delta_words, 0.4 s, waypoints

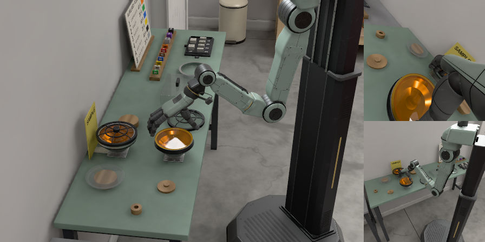R -40 1279 1862, -3 100 -2, -97 -3 -25, 115, tips 19 -35 135, 27 146 134, 5 147 135, -17 148 131. Base. Camera 1404, 0 55 84, 100 1 0

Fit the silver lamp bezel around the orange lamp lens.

R right 1 up 5 away 23 cw 1t500505503i500495504m500495505r501495504 B500500500
